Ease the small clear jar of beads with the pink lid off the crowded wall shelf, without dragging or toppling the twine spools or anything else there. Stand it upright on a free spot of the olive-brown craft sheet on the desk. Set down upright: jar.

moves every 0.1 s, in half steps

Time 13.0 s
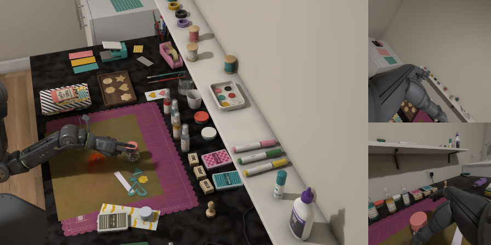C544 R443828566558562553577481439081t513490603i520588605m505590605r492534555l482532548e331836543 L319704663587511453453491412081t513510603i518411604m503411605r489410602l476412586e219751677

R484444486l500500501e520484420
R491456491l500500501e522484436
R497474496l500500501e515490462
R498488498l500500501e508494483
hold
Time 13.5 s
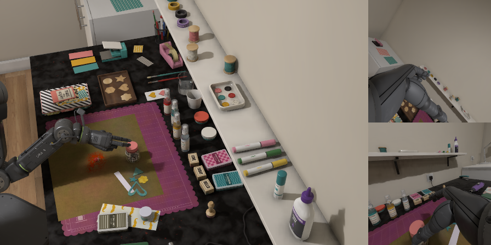C544 R441819564558562553577481439081t513489603i520588605m505590605r492533556l482532549e335833530 L320704663587511453453491412081t513510603i518411604m503411605r489410602l476412586e219751677

hold
hold
hold
hold
R500500498
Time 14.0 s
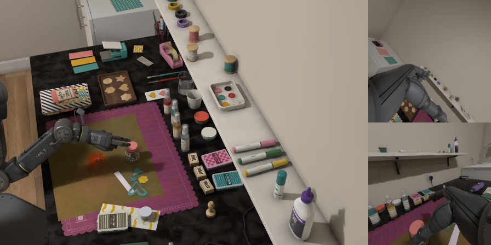C544 R440819564558562553577481439081t513489603i520588605m505590605r492533556l482532550e335833530 L319704663587511453453491412081t513510603i518411604m503411605r489410602l476412586e219751677

hold
hold
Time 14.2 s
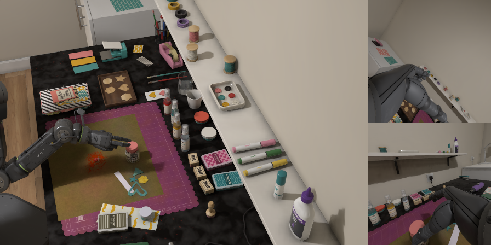C544 R441819564558562553577481439081t513489603i520588605m505590605r492533556l482532550e335833530 L319704663587511453453491412081t513510603i518411604m503411605r489410602l476412586e219751677

R500500498
done
